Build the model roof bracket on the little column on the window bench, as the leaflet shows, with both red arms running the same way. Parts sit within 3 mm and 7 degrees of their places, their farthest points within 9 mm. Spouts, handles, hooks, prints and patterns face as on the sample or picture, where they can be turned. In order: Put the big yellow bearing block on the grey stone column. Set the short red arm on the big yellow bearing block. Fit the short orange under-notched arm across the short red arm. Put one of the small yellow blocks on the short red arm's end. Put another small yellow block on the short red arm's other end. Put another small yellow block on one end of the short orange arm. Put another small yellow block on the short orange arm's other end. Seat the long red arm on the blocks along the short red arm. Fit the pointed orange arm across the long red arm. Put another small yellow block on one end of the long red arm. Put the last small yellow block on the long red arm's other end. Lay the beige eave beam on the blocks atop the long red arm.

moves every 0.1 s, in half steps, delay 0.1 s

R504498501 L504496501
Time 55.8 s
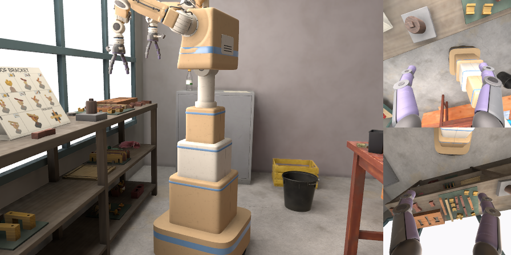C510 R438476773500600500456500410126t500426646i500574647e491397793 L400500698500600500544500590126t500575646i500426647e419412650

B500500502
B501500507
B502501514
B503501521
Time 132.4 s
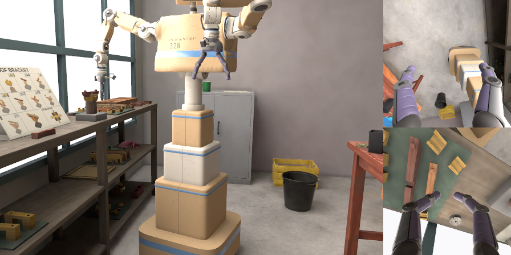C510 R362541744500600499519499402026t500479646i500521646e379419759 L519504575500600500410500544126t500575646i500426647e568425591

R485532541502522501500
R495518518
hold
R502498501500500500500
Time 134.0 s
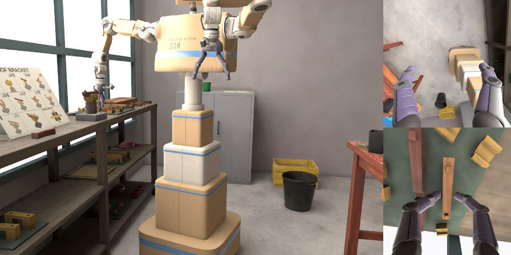C510 R358556754500600500501500400026t500479646i500521646e375432759 L519504575500600500410500544126t500575646i500426647e568425591

Rt500511500i500489500
Rt500507498i500490497
Rt500503500i500497500
Rt500507497i500490496
Rt500520491i500473487
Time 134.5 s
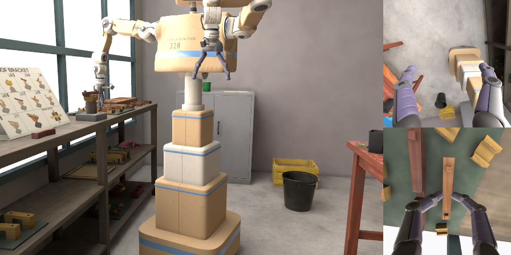C510 R357556754500600500501500400016t500483646i500516646e375432759 L519504575500600500410500544126t500575646i500426647e568425591

Rt500530483i500459474
R503484499t500530483i500458472
R504462498
R505436482500502500500
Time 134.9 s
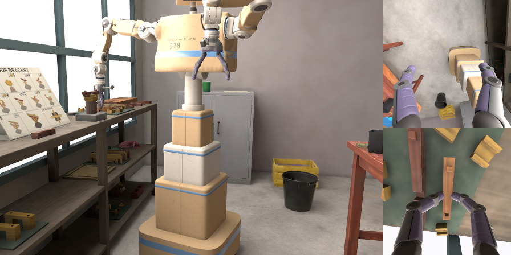C510 R357555754500600500501500400012t500486645i500515646e375431759 L519504575500600500410500544126t500575646i500426647e568425591

R507418457500504500500
R509412427500506500500
R512420408500508500500
R513428396498510499500
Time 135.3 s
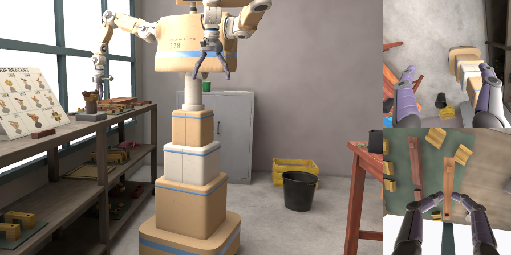C510 R358540745500600500499500400012t500487645i500515646e379419760 L519504575500600500410500544126t500575646i500426647e568425591

R513432392498510499500
R513432392498508499500
R513432392498508499500
R514430387497510501500
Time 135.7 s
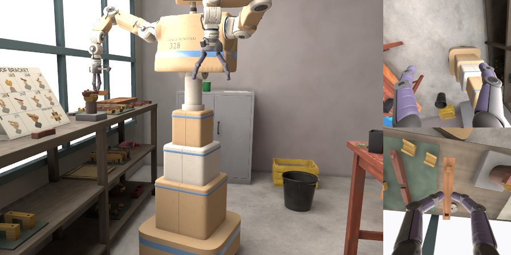C510 R361526723500600500492500400012t500487645i500515646e379416757 L519504575500600500410500544126t500575646i500426647e568425591

R514432387497510501500e470518452
R513432389499510502500e471502431
R512434391498510499500e483472413
R513458396497510501500
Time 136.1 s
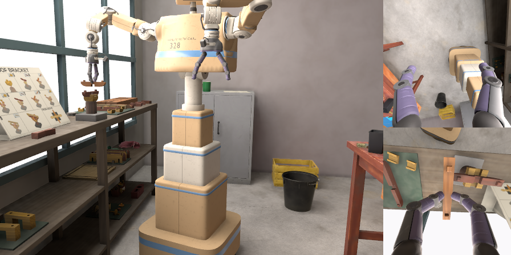C510 R363512700499600499485499401012t500487645i500515646e374418747 L519504575500600500410500544126t500575646i500426647e568425591

R513502411496508499500
R511538443496506499500
R504550476496504499500
R501538496
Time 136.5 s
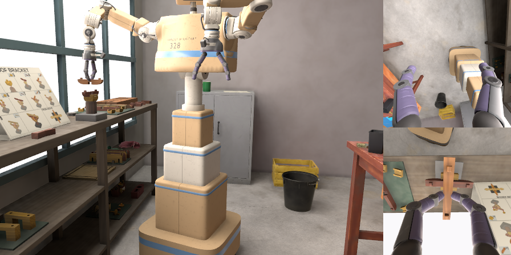C510 R365513682499600499478499402012t500487645i500515646e371415729 L519504575500600500410500544126t500575646i500426647e568425591

R502518501
hold
R502496501499500502500
hold
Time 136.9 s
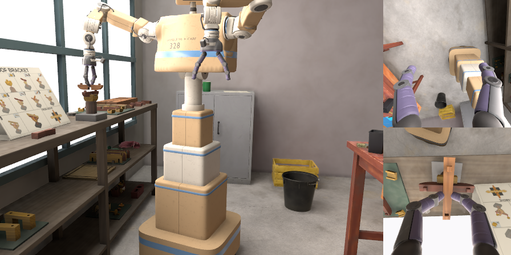C510 R365517681500600498478498403012t500487645i500515646e371416728 L519504575500600500410500544126t500575646i500426647e568425591

hold
hold
hold
R503500502
R503506502
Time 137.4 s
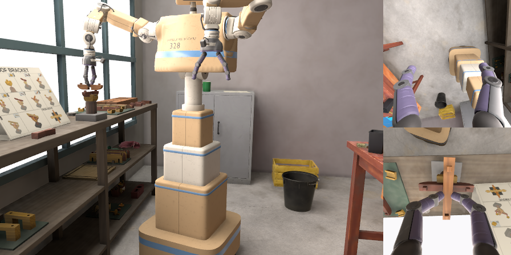C510 R364517681499600498478498403012t500487645i500515646e371416728 L519504575500600500410500544126t500575646i500426647e568425591

R503508502498500499500
R503508502
R503508502
R503508502
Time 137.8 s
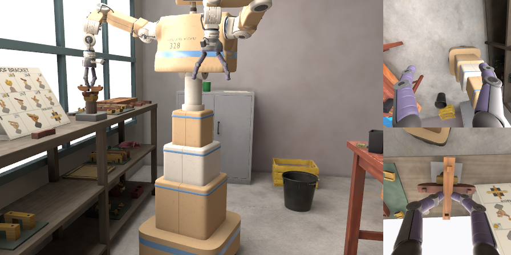C510 R365520681500600497477497403012t500487645i500515646e370417728 L519504575500600500410500544126t500575646i500426647e568425591

R503506502
R503508502
R502510501
R502510501
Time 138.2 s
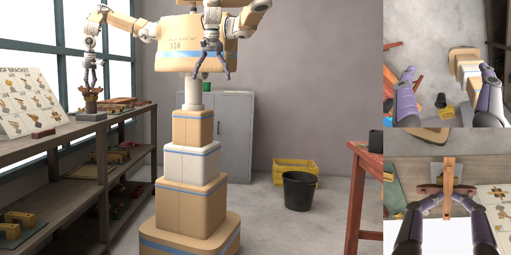C510 R365521681499600497477497403012t500487645i500515645e370418728 L519504575500600500410500544126t500575646i500426647e568425591

R502510501
R503510502
R502510504
R502510504
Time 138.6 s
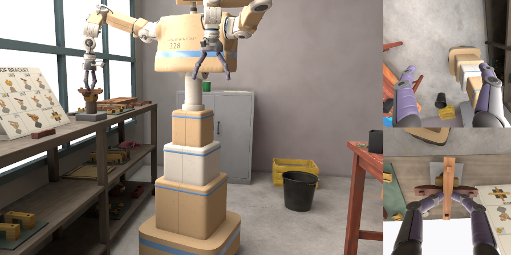C510 R365523681499600497478497403012t500487645i500515645e369419727 L519504575500600500410500544126t500575646i500426647e568425591

R502514504
R502516504
R502498501500500500500
hold
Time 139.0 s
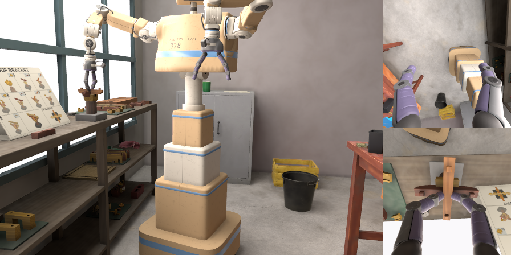C510 R365523681499600497478497403012t500487644i500515645e369420727 L519504575500600500410500544126t500575646i500426647e568425591

R501498503
hold
hold
hold
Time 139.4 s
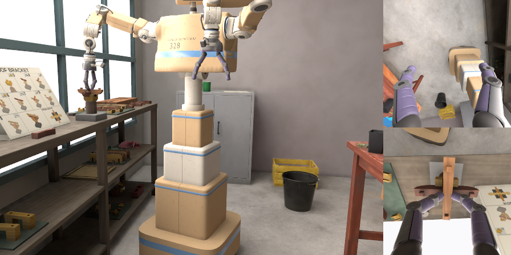C510 R365523681499600497478497403012t500486645i500515645e369419727 L519504575500600500410500544126t500575646i500426647e568425591

hold
R502496504
hold
hold
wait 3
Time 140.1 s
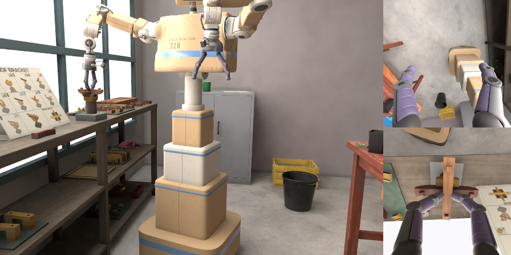C510 R365523681499600497478497403012t500486645i500515645e369420727 L519504575500600500410500544126t500575646i500426647e568425591

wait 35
R502496501503500499500
R502496501506500499500
R504496501507502497500
R503496502506502499500
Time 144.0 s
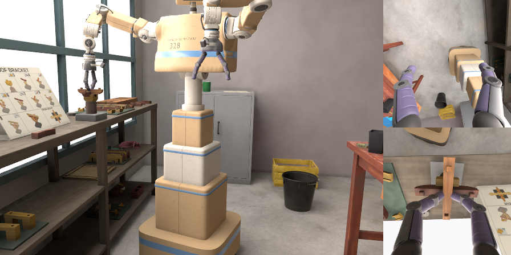C510 R365523681500600499478499403012t500486645i500515645e370419726 L519504575500600500410500544126t500575646i500426647e568425591

R502498501506500499500
hold
hold
hold
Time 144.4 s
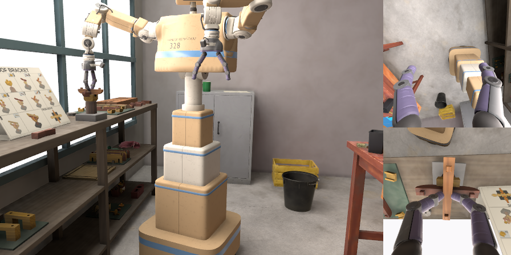C510 R365523681501600502477502403012t500486645i500515645e370418723 L519504575500600500410500544126t500575646i500426647e568425591

hold
hold
Rt500530482i500459474
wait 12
Rt500519491i500473487
Rt500503499i500495499
Rt500498500i500501500
Rt500497500i500503500
Rt500497500i500503500
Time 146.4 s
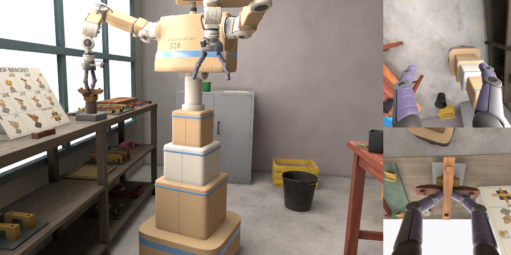C510 R365523681501600502477502403015t500485645i500516646e370418723 L519504575500600500410500544126t500575646i500426647e568425591

hold
hold
hold
R503494499
R503486499499500502500i500502500
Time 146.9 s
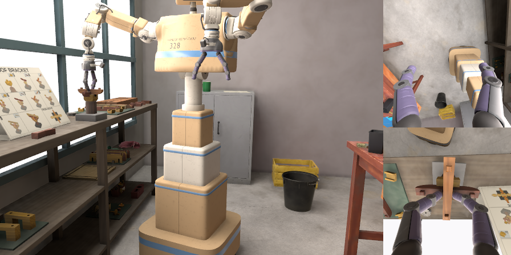C510 R365523681501600502477503403020t500482645i500518646e370418722 L519504575500600500410500544126t500575646i500426647e568425591

R502478501497500501500t500499500i500501500
R503474502497500501500t500498500
R503478502497500501500i500501500
R503486502t500498501i500501501
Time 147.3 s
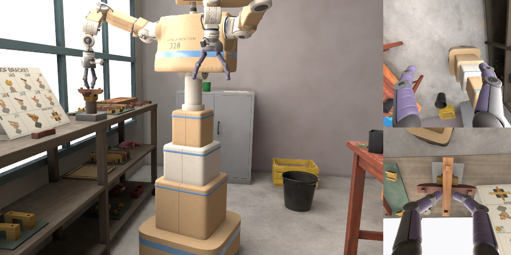C510 R365520681500600501477501403023t500480645i500520646e370417725 L519504575500600500410500544126t500575646i500426647e568425591

hold
Ri500501501
Rt500499500
R503496502499494502500t500505500i500495500
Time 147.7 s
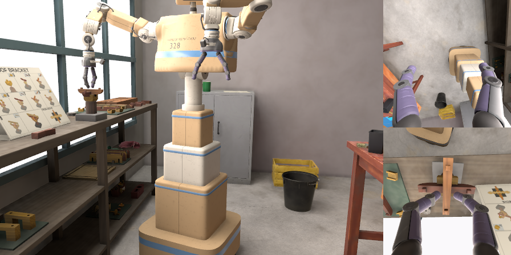C510 R365519681500600500477500403026t500479646i500521647e370416726 L519504575500600500410500544126t500575646i500426647e568425591

R503496502499478502500
R503496502500454500500t500505500i500494500
R502496501500426500500t500505500i500494500
R502496501500406500500t500505500i500495500
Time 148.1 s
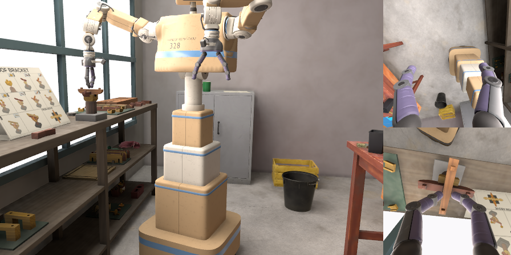C510 R365519681500600500500500400015t500484646i500516647e371416726 L519504575500600500410500544126t500575646i500426647e568425591

R503496499500398500500t500505500i500494500
R503496502500392500500t500505500i500494500
R503496502500390500500t500505500i500494500
R503498502500394500500t500505500i500494500
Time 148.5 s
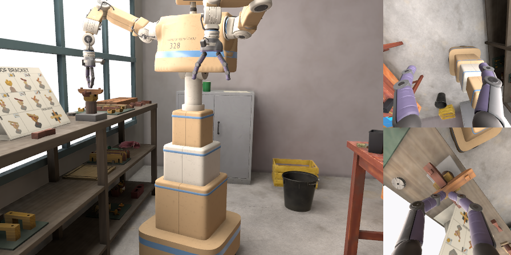C510 R365519681500600500575500433000t500491646i500508647e372413723 L519504575500600500410500544126t500575646i500426647e568425591

R502496501500410500500t500506497i500491496
R502498501498432499500t500517491i500476486
R503502502497462501500t500515492i500477487
R503506502t500508497i500488495
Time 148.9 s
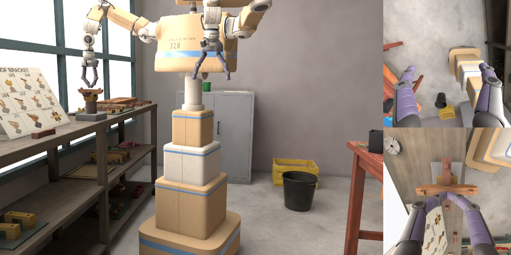C510 R365519681501600499597499477000t500494645i500505646e373411722 L519504575500600500410500544126t500575646i500426647e568425591

R503504502t500502499i500496498
R502504501i500496498
R502506501t500502499
R503508502t500505497i500492496
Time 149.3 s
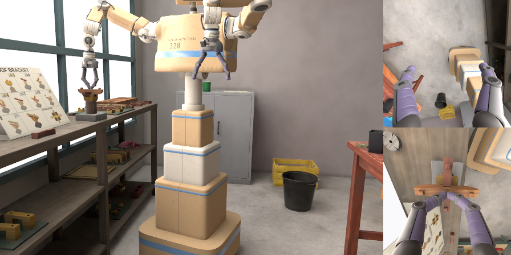C510 R365520681500600499597500478000t500493646i500506646e372412722 L519504575500600500410500544126t500575646i500426647e568425591

R503512502t500517491i500475486
R501512503t500527482i500461471
R501512503t500530480i500458467
R502510504
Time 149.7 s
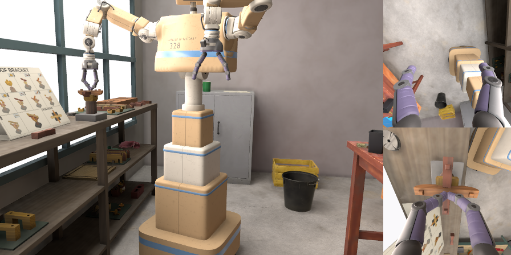C510 R365522681500600499597500478000t500495644i500505645e372413721 L519504575500600500410500544126t500575646i500426647e568425591

R502510504t500529481
R501510503
R501512503
R502516504
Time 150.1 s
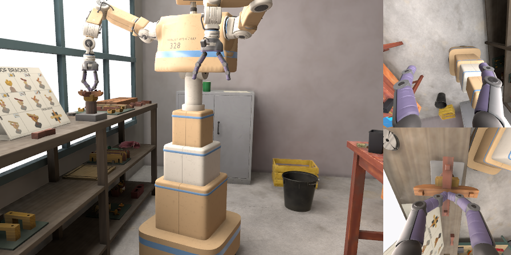C510 R365524681500600499597500478000t500496644i500505645e372414721 L519504575500600500410500544126t500575646i500426647e568425591

R502520504
R501524503
R501528503
R499500502500500500500
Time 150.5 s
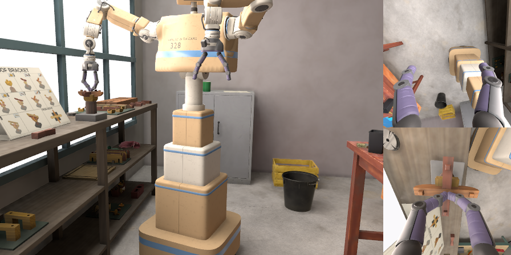C510 R365524681499600499597500478000t500496644i500505645e371414720 L520504575500600500410500544126t500575646i500426647e568425591

R499500504
hold
R503500507
hold
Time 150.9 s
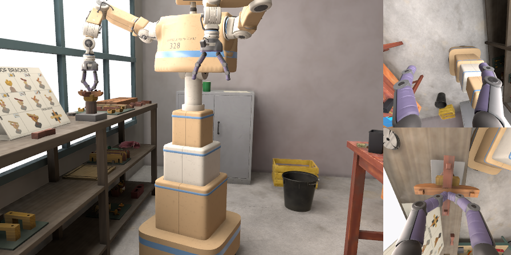C510 R365524680500600499598500478000t500496644i500505645e372414720 L519504575500600500410500544126t500575646i500426647e568425591

hold
R503486507501502498500
R503472507
R502462504
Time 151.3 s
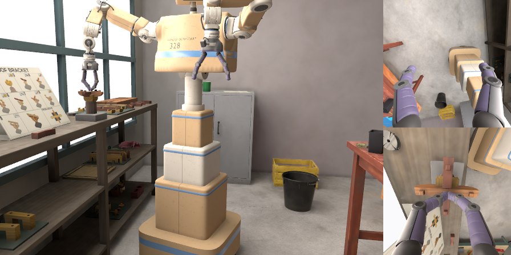C510 R365522681500600499597500477000t500496644i500505646e372414721 L519504575500600500410500544126t500575646i500426647e568425591

R503462502
R504474501
hold
R502496501
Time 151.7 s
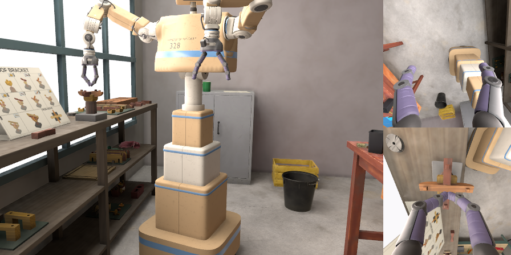C510 R365517681500600499597500477000t500496644i500505646e373410724 L519504575500600500410500544126t500575646i500426647e568425591

hold
Rt500523486i500464475
Rt500517490i500472483
R503490509500502500500t500513492i500477486
R507480522500504500500t500497497i500496495
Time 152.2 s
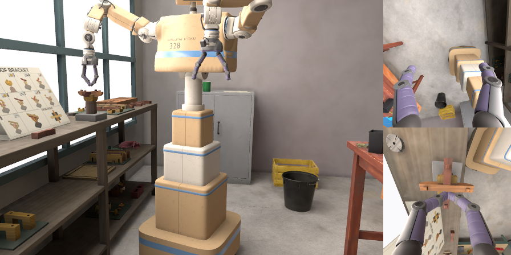C510 R365517681500600500597500477000t500495644i500505646e373410724 L519504575500600500410500544126t500575646i500426647e568425591

R511488545500508500500t500479501i500519501
R517514573500512500500t500473501i500528502
R522540595502512501500t500479502i500525503
R525554605502512501500i500513501e498536573
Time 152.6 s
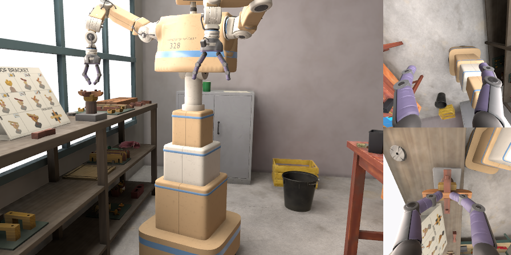C510 R366516690500600499596500472024t500477645i500518646e374411733 L519504575500600500410500544126t500575646i500426647e568425591

R525558605500512500500t500499500i500504500e506526561
R525560605500512500500
R527560606502512501500
R526560607502512501500t500501501i500499500
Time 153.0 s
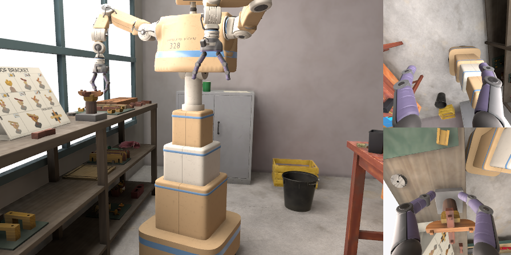C510 R371528710500600499593499464046t500468645i500531647e375416747 L519504575500600500410500544126t500575646i500426647e568425591

R525558605503512499500
R524558599502512501500
R520552580502508501500t500501500
R514544555500506500500i500499500
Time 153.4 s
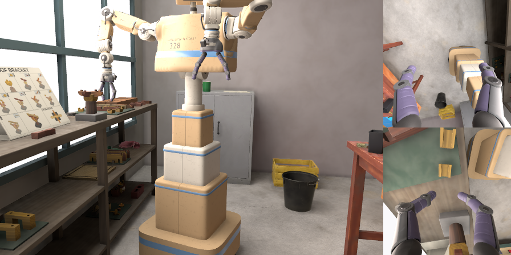C510 R376543733500600500590500455044t500469646i500530647e375421753 L519504575500600500410500544126t500575646i500426647e568425591

R509528530
R506512513t500501500
R504500505502500501500
hold
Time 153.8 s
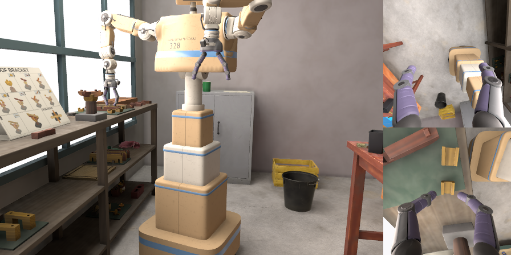C510 R377548739500600500589500454042t500470646i500529647e375424754 L519504575500600500410500544126t500575646i500426647e568425591

hold
R503508502
R504520501
R504532501
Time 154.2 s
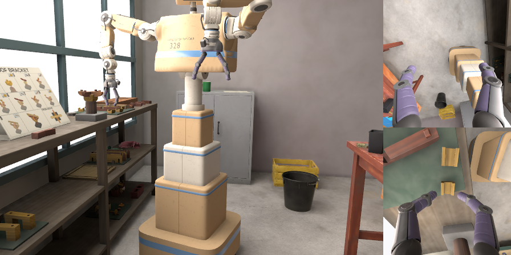C510 R377549739500600500589500454042t500471646i500529647e374425754 L519504575500600500410500544126t500575646i500426647e568425591

R503534499
R502530501
R502520501
R503510502
